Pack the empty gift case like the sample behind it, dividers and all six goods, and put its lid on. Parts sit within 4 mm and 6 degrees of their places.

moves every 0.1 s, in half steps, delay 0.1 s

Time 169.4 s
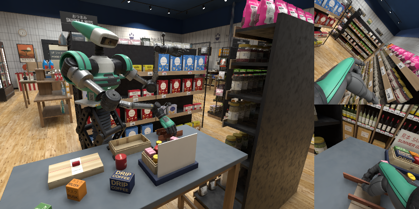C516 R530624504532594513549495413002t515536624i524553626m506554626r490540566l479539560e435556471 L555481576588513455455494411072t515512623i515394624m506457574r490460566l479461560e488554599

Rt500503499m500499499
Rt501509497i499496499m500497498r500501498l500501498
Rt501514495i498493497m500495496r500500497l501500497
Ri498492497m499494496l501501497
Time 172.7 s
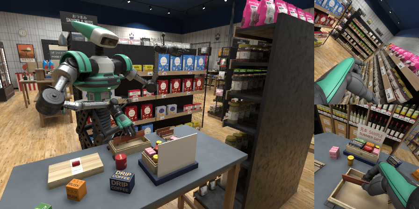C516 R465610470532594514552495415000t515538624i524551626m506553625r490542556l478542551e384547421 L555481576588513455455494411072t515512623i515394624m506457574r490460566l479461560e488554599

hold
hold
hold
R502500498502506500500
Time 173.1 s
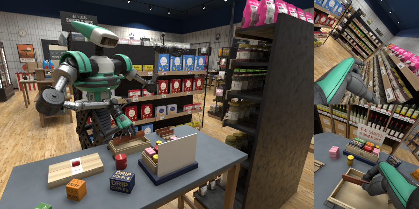C516 R465610470532594514552495415000t515538624i524551626m506553625r490542556l478542551e384547421 L555481576588513455455494411072t515512623i515394624m506457574r490460566l479461560e488554599

R503504496504510503500
R503508496506514503500
R503510496504512503500t503514495r500501500
R502514498502508502500
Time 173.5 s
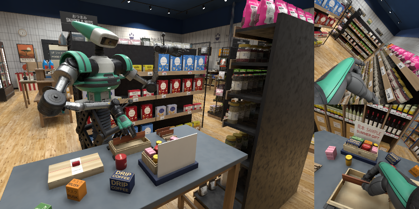C516 R465611470531594514545498411000t515538624i524551626m506553625r490542556l478542551e385549422 L555481576588513455455494411072t515512623i515394624m506457574r490460566l479461560e488554599

R500518500
R500514500
Ri497491496
R500500500
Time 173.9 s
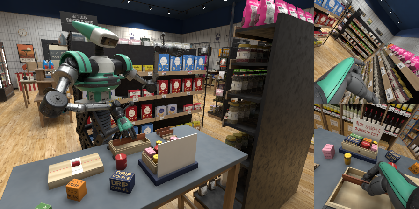C516 R466614470531594514544499410000t516538624i524551626m506553625r490543556l478542551e386550423 L555481576588513455455494411072t515512623i515394624m506457574r490460566l479461560e488554599

hold
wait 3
R500500500
R500502502
R500510502
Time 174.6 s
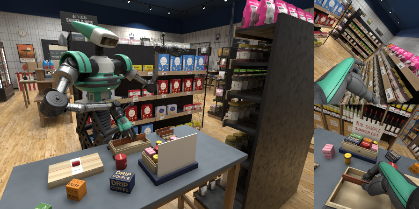C516 R466614470531594514544499410000t516538624i524551626m506553625r490543556l478542551e386550423 L555481576588513455455494411072t515512623i515394624m506457574r490460566l479461560e488554599

R500514502
R500510500
hold
hold
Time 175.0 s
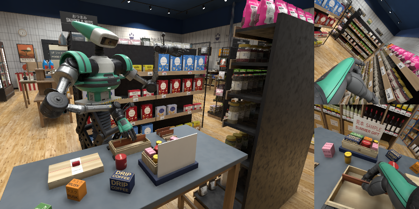C516 R466616470531594514544499410000t516538624i524551626m506553625r490543556l478542551e386551423 L555481576588513455455494411072t515512623i515394624m506457574r490460566l479461560e488554599

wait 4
R500512500500498502500e506498499
R500522502
R500526502498500502500
R500524502498500502500
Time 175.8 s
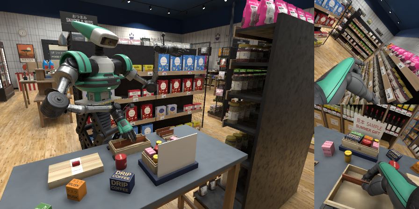C516 R465619470530594514544499410000t516538624i524551626m506553625r490543556l478542551e387552424 L555481576588513455455494411072t515512623i515394624m506457574r490460566l479461560e488554599

R500522500
R500516500
R498508500
R498502500
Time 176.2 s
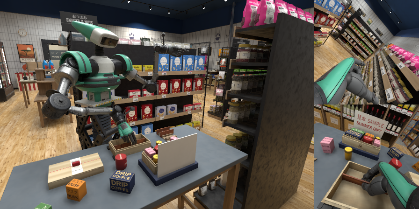C516 R466623470529595513544498410000t516538624i524551626m506553625r490543556l478542551e387553425 L555481576588513455455494411072t515512623i515394624m506457574r490460566l479461560e488554599

hold
hold
Rt501507498i499496499m500497499
Rt499500500i500499500m500499500
Rt500499500i500501500m500501500
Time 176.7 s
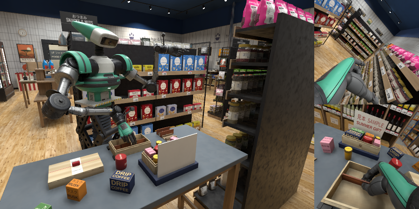C516 R465623470529595513544498410000t516538624i524552626m506553626r490543556l478542551e387553425 L555481576588513455455494411072t515512623i515394624m506457574r490460566l479461560e488554599

R500502500t500498500i500504501m500502500
Rt500498500i500503500m500503500
Rt500498500m500503500
Rt500497500i500506499m500505500r500498503l500499503
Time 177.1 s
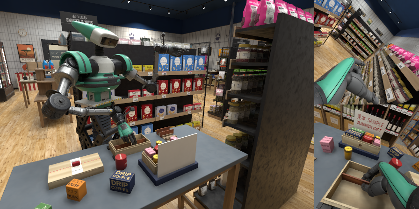C516 R465623470529595513544498410005t515535624i524554626m506556626r490543556l478542551e387553425 L555481576588513455455494411072t515512623i515394624m506457574r490460566l479461560e488554599

Rt500499500i500507500r500497504
Ri499505500r500498506l501498506
Rl500499503
R500488500
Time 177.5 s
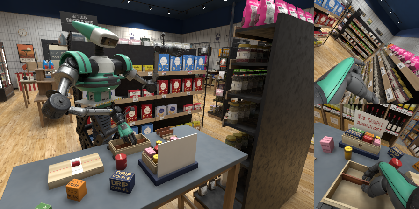C516 R465623470529595513544498410012t515533624i524561626m506560626r490540562l479540556e387553425 L555481576588513455455494411072t515512623i515394624m506457574r490460566l479461560e488554599

R500468500r500500502l500500502
R502444500r500500502
R505428505r500500502e507476487
R519428518498500500500t500498500i500502499m500503499r500500502l500500502e529484496
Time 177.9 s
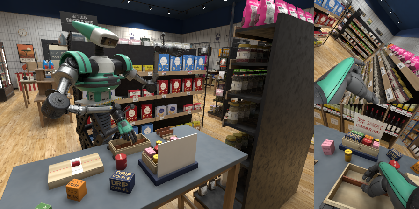C516 R466615470529595513544498410012t515533624i523561626m506560626r490540564l478540558e387550423 L555481576588513455455494411072t515512623i515394624m506457574r490460566l479461560e488554599

R548436538496498497500
R570452557496498497500t500498500m500502500
R581464565494496497500l501499501
R585476567e595518555
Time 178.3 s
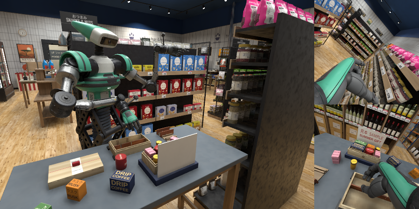C516 R476603478531595511545496411016t515531624i523562625m506563625r490540566l478540559e402553429 L555481576588513455455494411072t515512623i515394624m506457574r490460566l479461560e488554599

R585484567496496497500e590512558
R585494567e583510565
R585504567498496498500e572510569
R583516565500496498500e563508571
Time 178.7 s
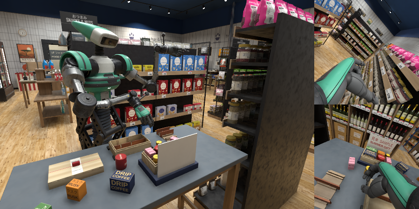C516 R494601492531595510547493412017t515531624i523562625m506563625r490540566l479539560e420555443 L555481576588513455455494411072t515512623i515394624m506457574r490460566l479461560e488554599

R581528563500496498500e555508572
R580536562502494498500e549506573
R578542560504494499500e542504575
R567538552504496499500e533502570
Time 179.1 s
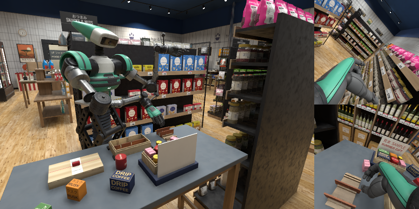C516 R511607506531594512550494414017t515531624i523562625m506563625r490540566l479539560e431556458 L555481576588513455455494411072t515512623i515394624m506457574r490460566l479461560e488554599

R551532541502496498500e525500558
R532520527
R514510511
hold
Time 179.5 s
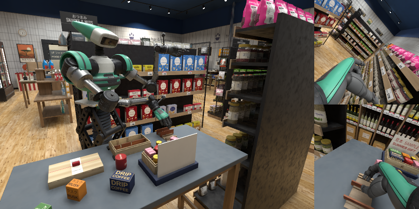C516 R521613514531594513552495415017t515531624i523562625m506563625r490540566l479539560e434556468 L555481576588513455455494411072t515512623i515394624m506457574r490460566l479461560e488554599

hold
hold
hold
hold
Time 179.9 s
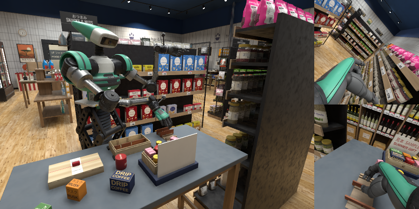C516 R521613514531594514552495415017t515531624i523562625m506563625r490540566l479539560e434556467 L555481576588513455455494411072t515512623i515394624m506457574r490460566l479461560e488554599

hold
R502514498502504498500
R505528497502506498500
R504534499
R502534500500502500500
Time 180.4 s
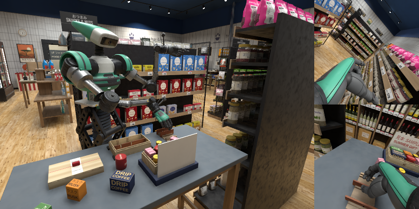C516 R522618513532594514550495413017t515531624i523562625m506563625r490540566l479539560e434558470 L555481576588513455455494411072t515512623i515394624m506457574r490460566l479461560e488554599

R500532500
R500526500
R500516500
hold
